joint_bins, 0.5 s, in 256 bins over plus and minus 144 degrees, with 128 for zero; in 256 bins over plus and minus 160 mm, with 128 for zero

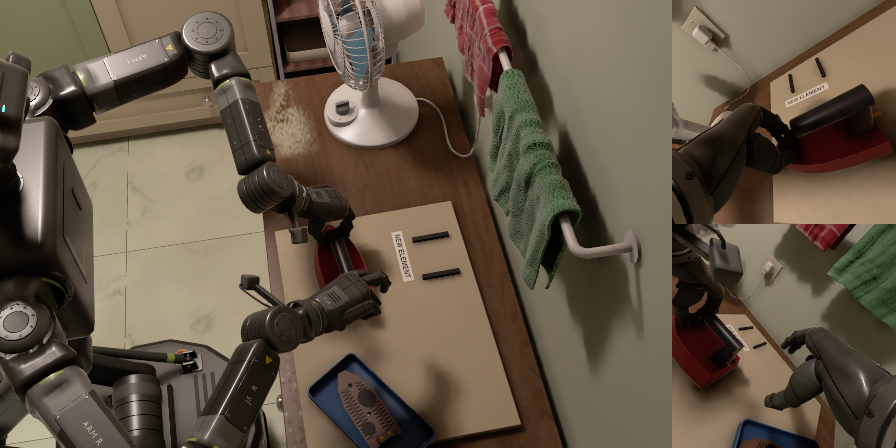R joints 87 63 -91 121 40 -38 53, 512 -170 158, 34 18 -92, 82 43 38, 80, tips 15 -1 125, 24 94 125, 6 94 125, -10 40 66, -22 39 59. L joints 94 20 -105 103 50 -83 105, 498 36 73, 0 0 -100, -97 -24 0, 16, tips 18 -31 124, 23 -62 125, 5 -63 125, -10 -41 59, -22 -41 54. Torso joints 284. Camera 422 -836 1343, 6 58 -82, 98 -19 -6

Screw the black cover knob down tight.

128 128 128 128 128 128 128 211 128 128 128 128 128 128 128 128 128 128 128 128 128 128 128 128 131 127 130 127 135 120 1 130 120 122 127 132 126 128 131 125 128 127 126 128 127 127 128
